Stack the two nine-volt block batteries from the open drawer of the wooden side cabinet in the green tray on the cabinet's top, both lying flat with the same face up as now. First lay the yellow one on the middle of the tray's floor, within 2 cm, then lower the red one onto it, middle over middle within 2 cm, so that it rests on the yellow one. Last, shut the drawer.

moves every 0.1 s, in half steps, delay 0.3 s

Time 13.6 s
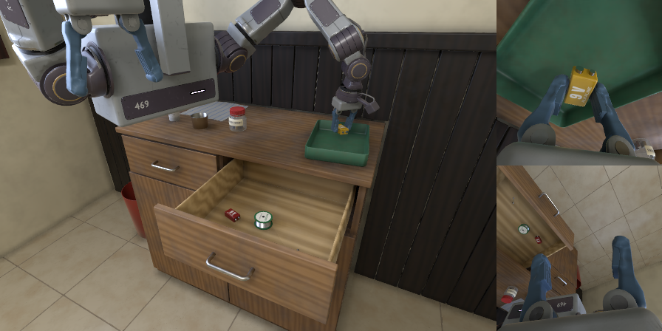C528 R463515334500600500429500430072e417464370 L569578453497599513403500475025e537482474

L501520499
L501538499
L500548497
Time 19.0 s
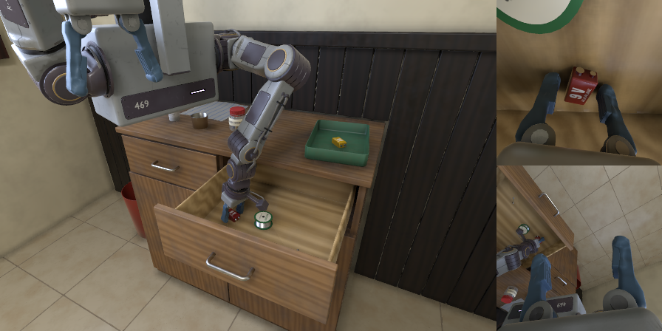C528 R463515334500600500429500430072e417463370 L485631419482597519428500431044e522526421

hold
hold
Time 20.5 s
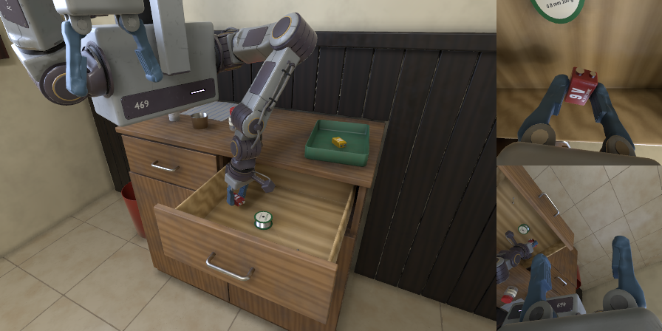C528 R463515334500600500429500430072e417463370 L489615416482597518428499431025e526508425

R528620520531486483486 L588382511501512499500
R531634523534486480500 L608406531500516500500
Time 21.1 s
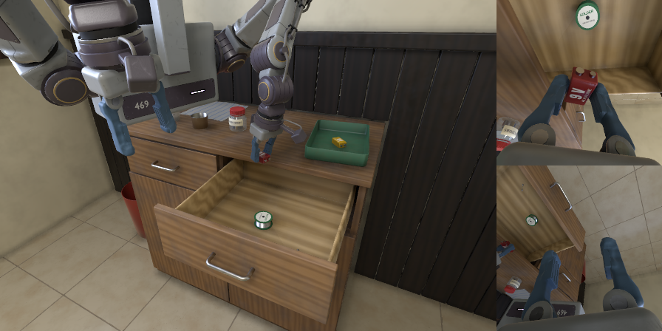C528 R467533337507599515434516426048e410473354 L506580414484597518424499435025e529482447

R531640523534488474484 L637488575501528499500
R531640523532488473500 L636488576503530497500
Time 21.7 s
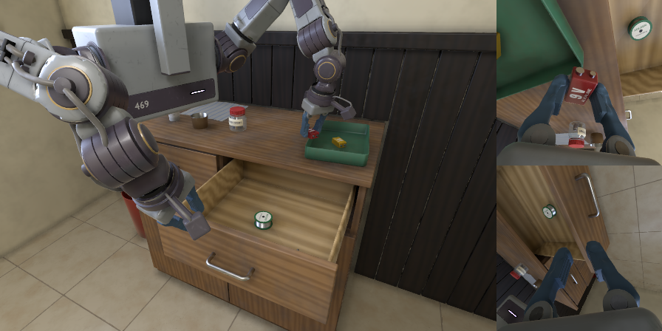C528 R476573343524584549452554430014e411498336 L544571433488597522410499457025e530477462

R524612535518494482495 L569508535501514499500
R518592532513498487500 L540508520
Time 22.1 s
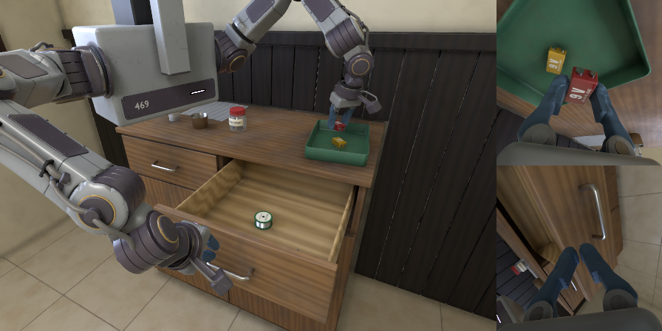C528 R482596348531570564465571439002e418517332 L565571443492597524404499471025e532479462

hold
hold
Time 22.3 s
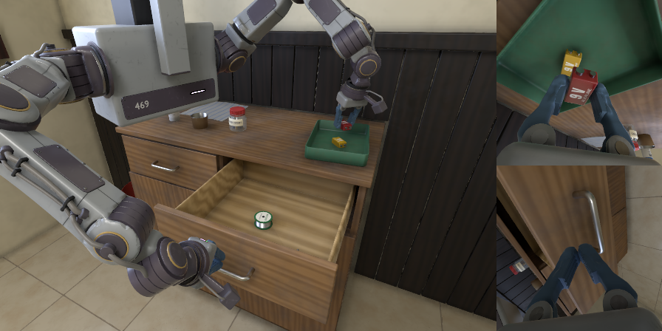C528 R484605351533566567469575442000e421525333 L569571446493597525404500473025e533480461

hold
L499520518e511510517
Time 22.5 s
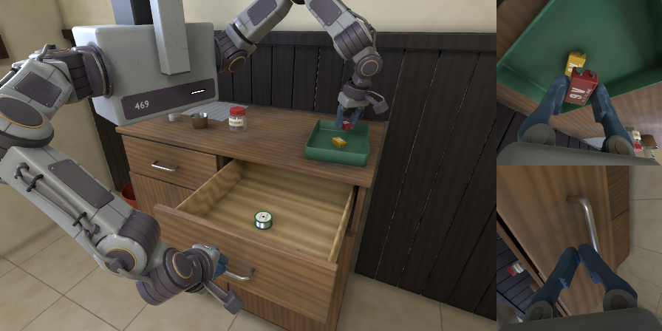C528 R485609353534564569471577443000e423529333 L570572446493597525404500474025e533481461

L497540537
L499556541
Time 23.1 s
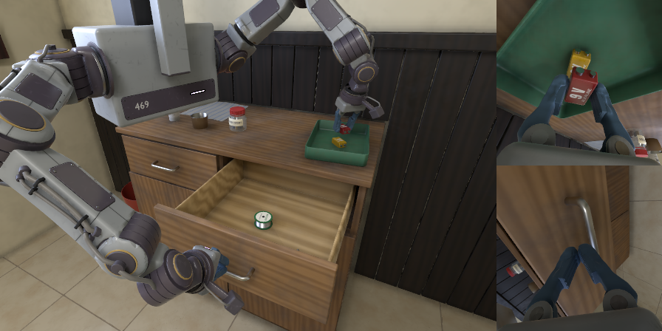C528 R485610353535564568471577443000e422530333 L570576450493597525404500474025e536483464

L499508501500500500510
L500502500
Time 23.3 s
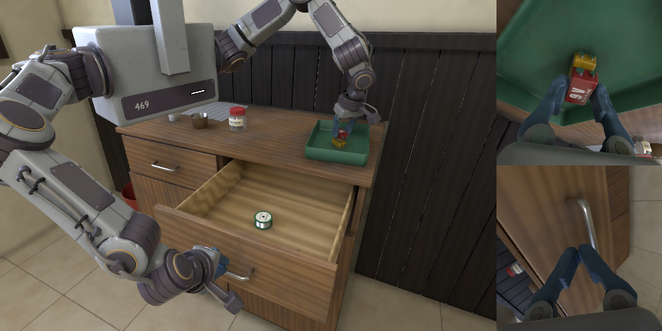C528 R485610353535564568471577443000e422530333 L570582452493597525404500474025e538486464

hold
hold
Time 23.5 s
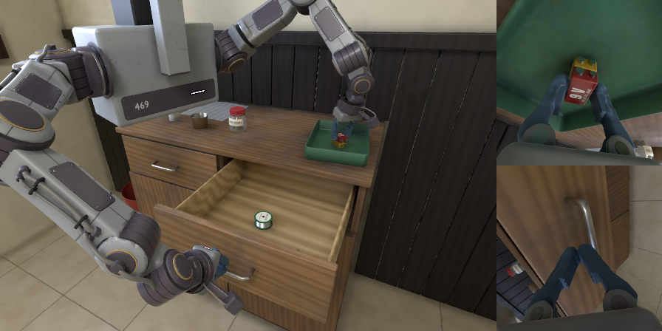C528 R485610353535564568471577443000e422530333 L570584452493597525404500474025e539487464

hold
hold
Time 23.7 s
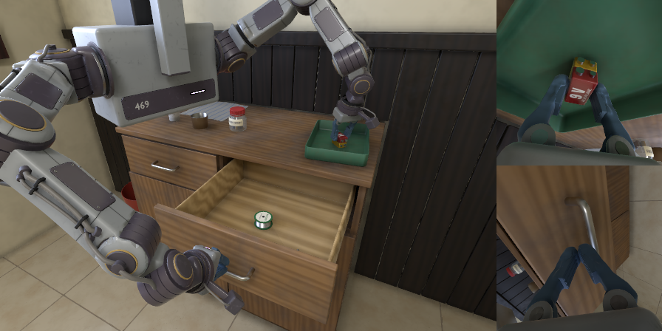C528 R485610353535564568471577443000e423530333 L570584453493597525404500474025e539487464

hold
hold
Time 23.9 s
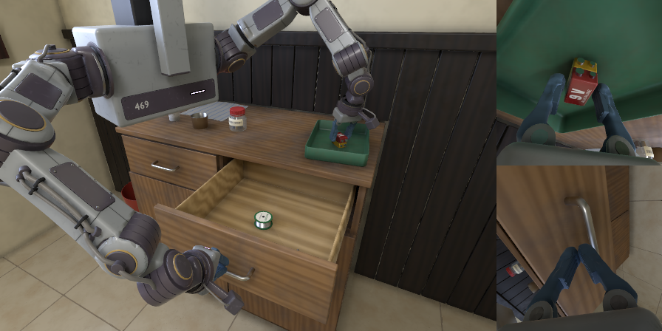C528 R485610353535564568471577443000e423530333 L569585453493597525404500474035e539487464

L500470497500500500513
L501438493500500500530
L504404484
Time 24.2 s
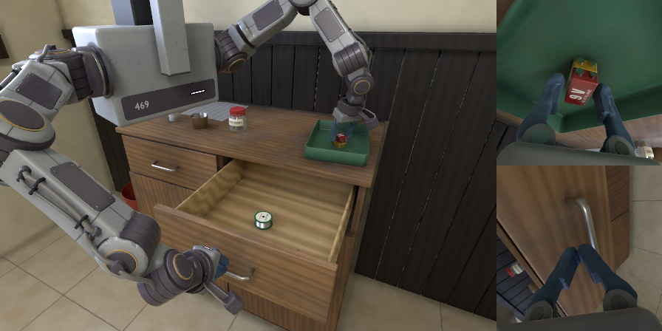C528 R485610353535564568471577443000e423530333 L570584453493597525404500474035e539487464

L507392479500500500537
L506400477
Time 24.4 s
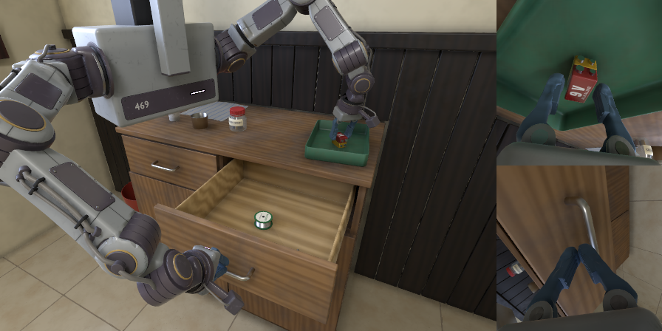C528 R485610353535564568471577443000e422530333 L569582452493597525404500474035e538486464

L504422482
L503454489
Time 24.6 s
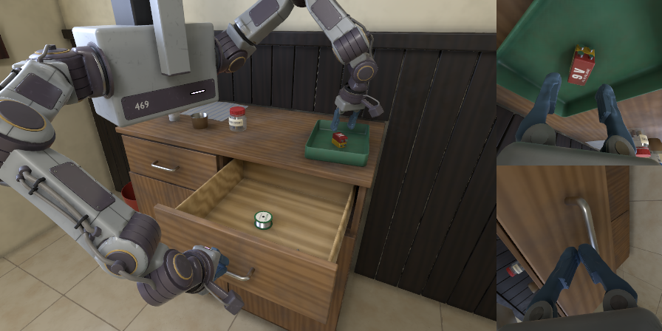C528 R485610353535564568471577443000e423530333 L570573451493597525403500474046e535482464

L501478496
hold
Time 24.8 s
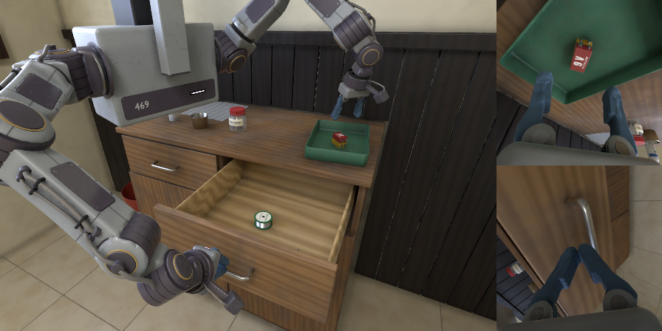C528 R485610353535564568471577443000e423530333 L570566449494597524403500474059e531478464

hold
hold
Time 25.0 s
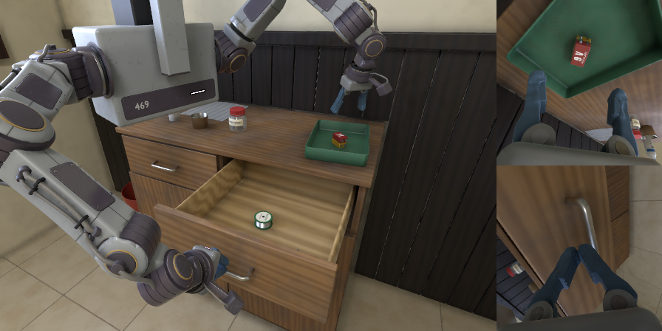C528 R485610353535564568471577443000e423530333 L571561448494597524403500474072e529476463

R510500518
R518500535
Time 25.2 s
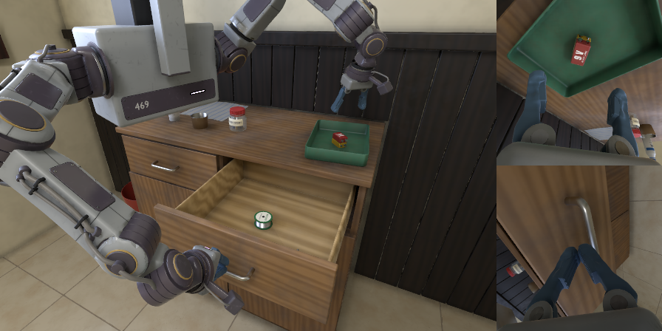C528 R485610353535564568471577443000e423530333 L571560448493597525404500474072e529476463

R526500551
R528500556e509510506
R534500565e514510508
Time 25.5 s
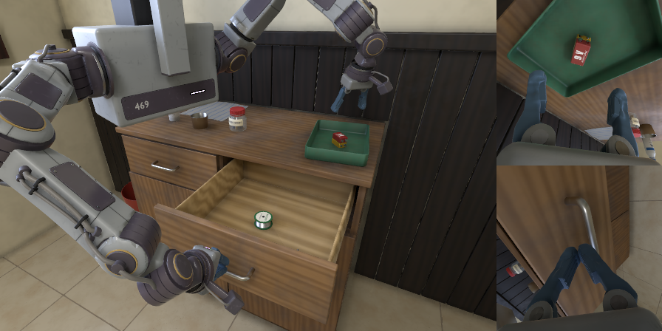C528 R485610353535564568471577443000e423530333 L571560448493597525404500474072e529476463

R541500578
R550500597
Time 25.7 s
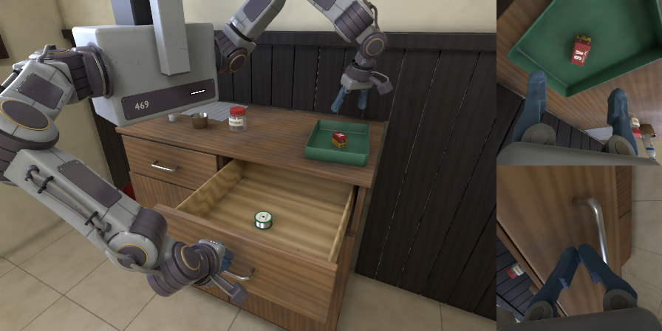C528 R487610358535564568471577443000e424530334 L571560448493597525404500474072e529476463

R555498609
R555498612
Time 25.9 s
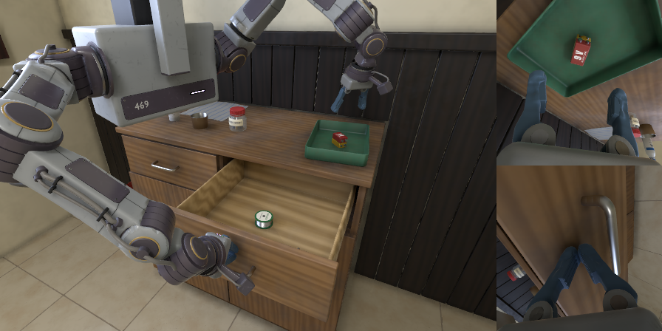C528 R489610362535564568471576443000e425531334 L571560448493597525404500474072e529475463

R554498610
R555500609
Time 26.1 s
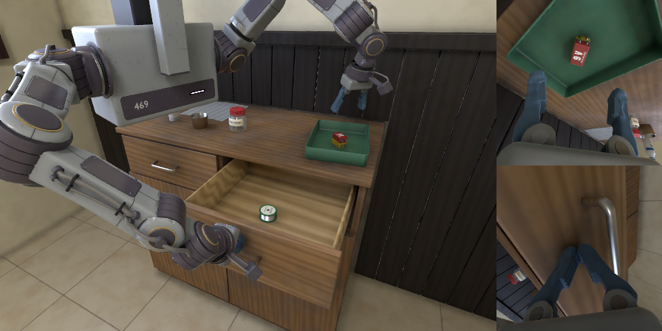C528 R494610371535565568471576442000e428532336 L571560448493597525404500474072e529475463

R557500610
R555500612
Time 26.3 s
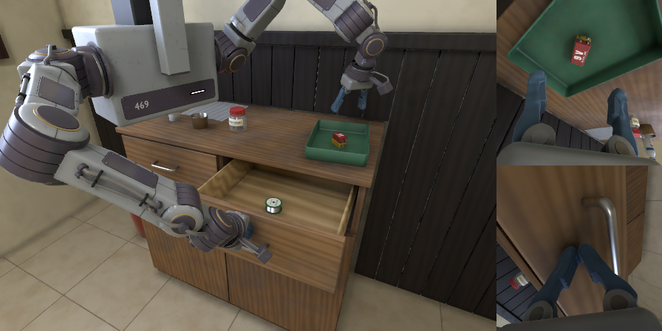C528 R499610381534565568471576442000e433533338 L571560448493597525404500474072e529475463

R555498612
R553498606
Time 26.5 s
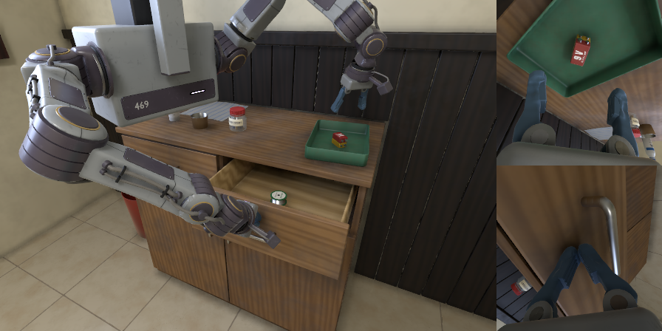C528 R503610387534565568470576442000e438535341 L571560448493597525404500474072e529475463

R550498597e548524556
R540500579e538520549
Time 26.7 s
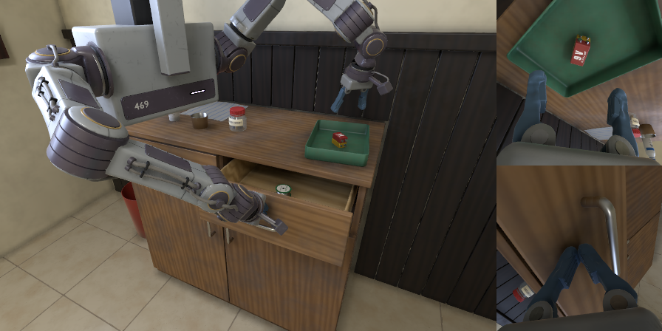C528 R509610399534565568471576442000e444537345 L571560448493597525404500474072e529475463

R531500562
R523500545
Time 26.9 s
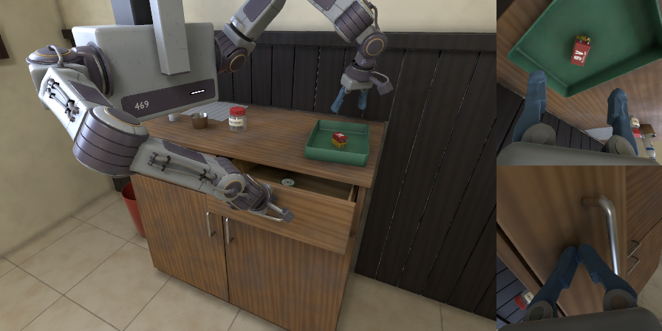C528 R512610407534565568471576443000e449538350 L571560448493597525404500474072e529475463

R518500535
R517498531
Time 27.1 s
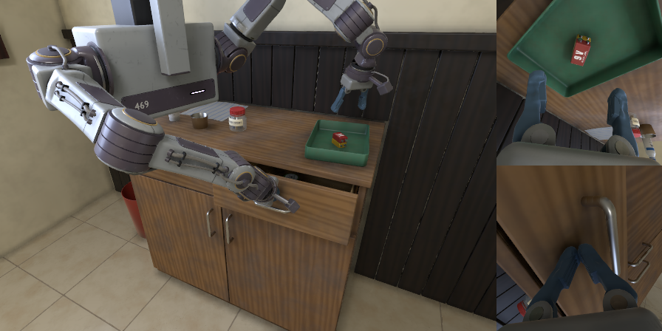C528 R518610417534564568471576443000e453540355 L571560448493597525404500474072e529476463

R514498528
R510498521
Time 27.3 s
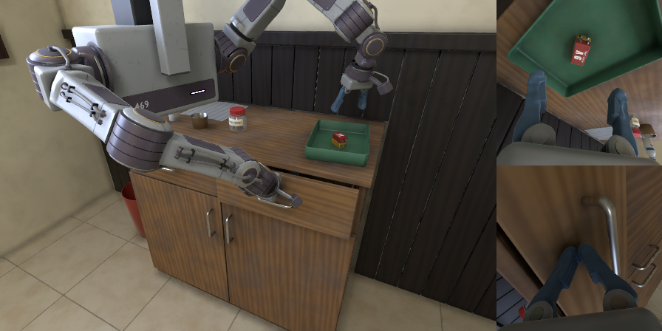C528 R520610421534564568471576443000e456541358 L571560448493597525404500474072e529476463

R506500511
R501502501500500500510
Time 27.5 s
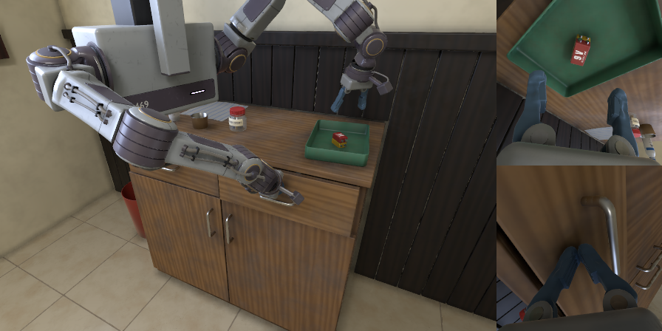C528 R521610423534564568471576443000e457541360 L571560448493597525404500474072e529476463

R500502500500500500505
hold
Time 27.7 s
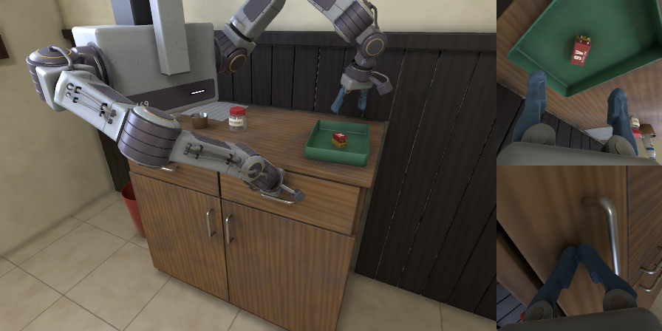C528 R522609425535564568471577443000e458541361 L571560448493597525404500474072e529476463

hold
R503498506
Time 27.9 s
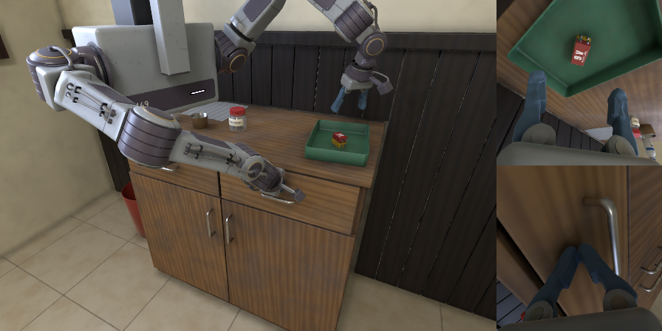C528 R522609425535564568471577443000e458542361 L571560448493597525404500474072e529476463

hold
hold
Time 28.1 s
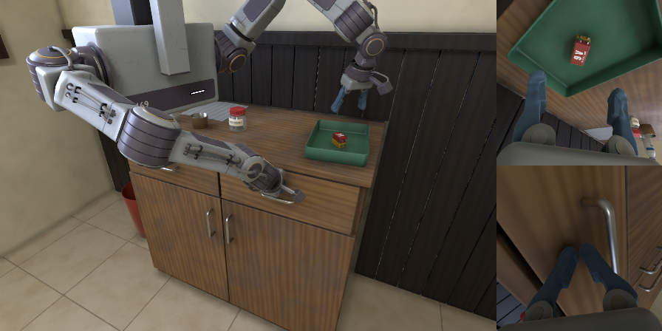C528 R522610425535565568471576443006e458542361 L571560448493597525404500474072e529476463

hold
hold
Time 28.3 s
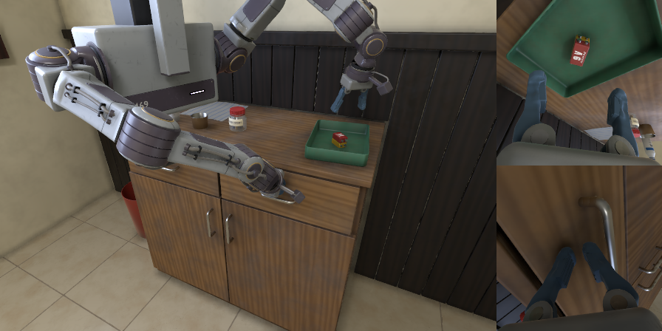C528 R522610424535565568471576443009e458542361 L570560448493597525404500474072e529476463

R490496482500500500506
R479490462500500500532
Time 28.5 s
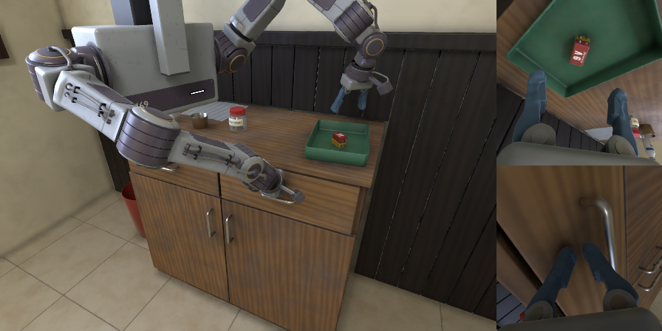C528 R522610424535565568471576443009e458542361 L570560448493597525404500474072e529476463

R469476435
R462462422500500500540
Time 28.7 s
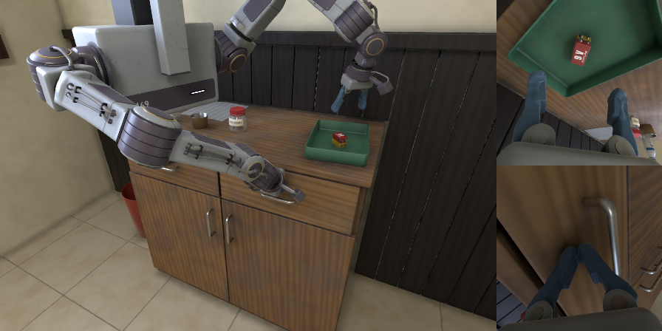C528 R522609425535564568471577443000e458542361 L571560448493597525404500474072e529476463

R462456422500500500540
R464456431500500500540
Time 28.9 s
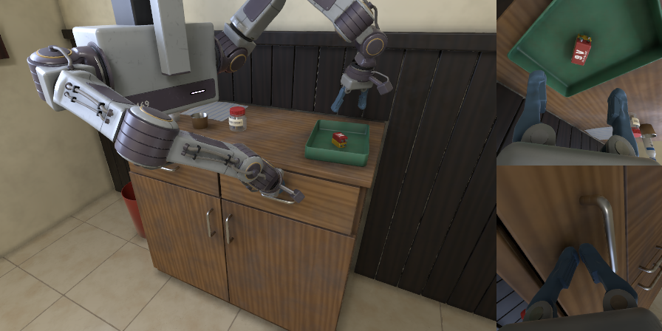C528 R521609423535564568471577443005e456541359 L571560448493597525404500474072e529476463

R473464445501498501540
R480472458501498501533
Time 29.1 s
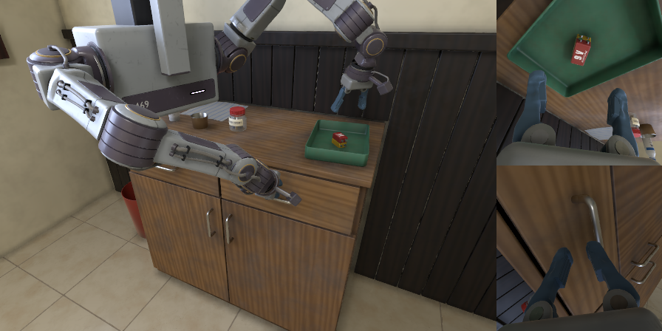C528 R518607418535564568471577443017e453538353 L571560448493597525404500474072e529476463

R489484475
hold
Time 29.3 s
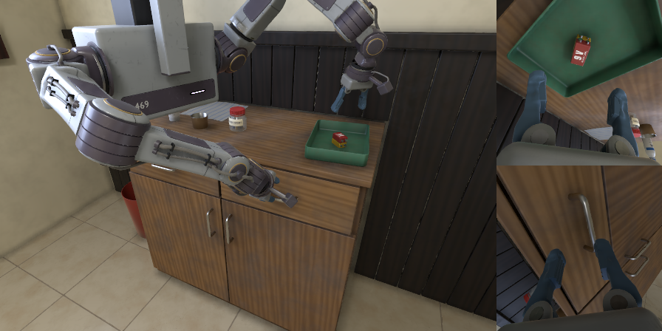C528 R515603411535564568471576443035e449534348 L571560448493597525404500474072e529476463

hold
hold
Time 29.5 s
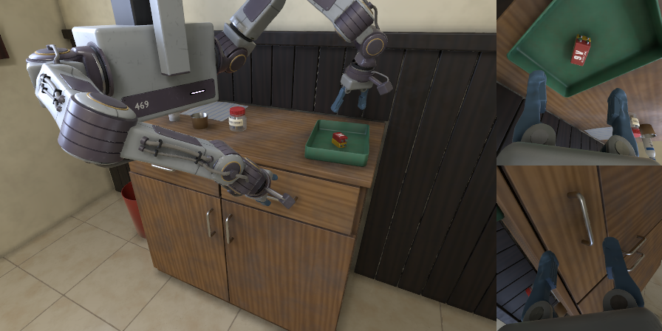C528 R512599405535564568471577443057e446531345 L571560448493597525404500474072e529476463

hold
hold
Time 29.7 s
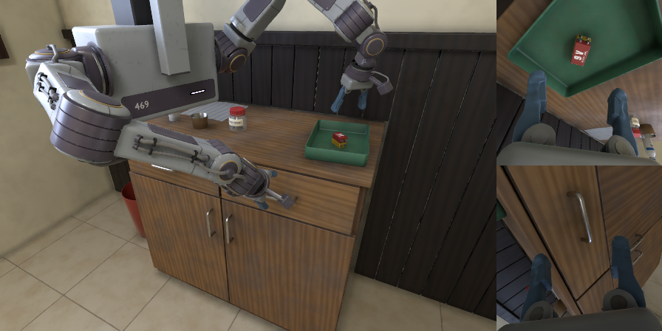C528 R511598404535564568471577443072e445530344 L571560448493597525404500474072e529476463

hold
hold
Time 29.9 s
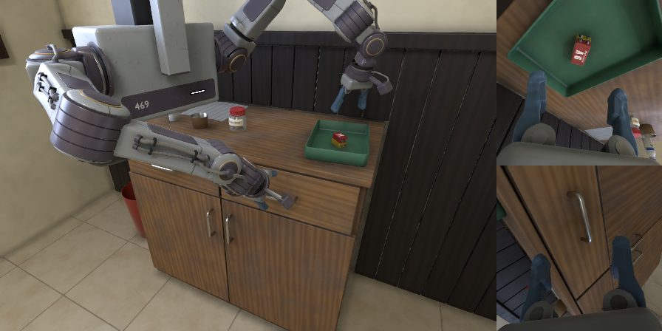C528 R511598404534564568471577443072e445530344 L571560448493597525404500474072e529476463

hold
hold
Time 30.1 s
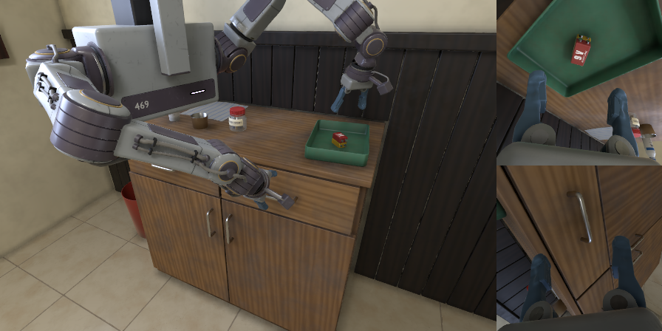C528 R511598404534564568471577443072e445530344 L571560448493597525404500474072e529476463

hold
hold
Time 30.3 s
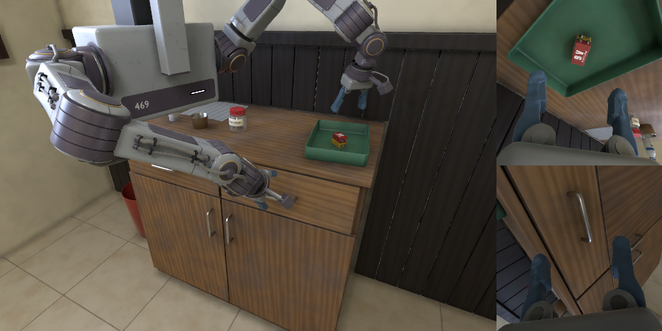C528 R511598404534564568471577443072e445530344 L571560448493597525404500474072e529476463

hold
hold
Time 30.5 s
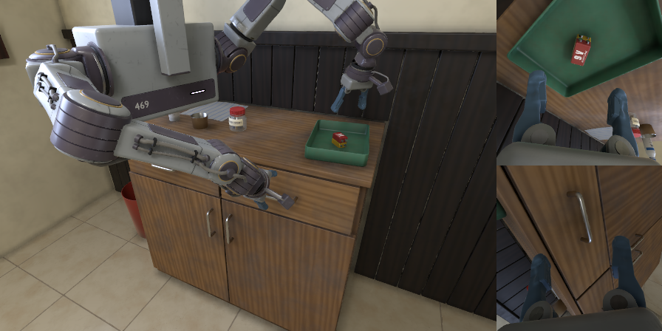C528 R511598404534564568471577443072e445530344 L571560448493597525404500474072e529476463

done
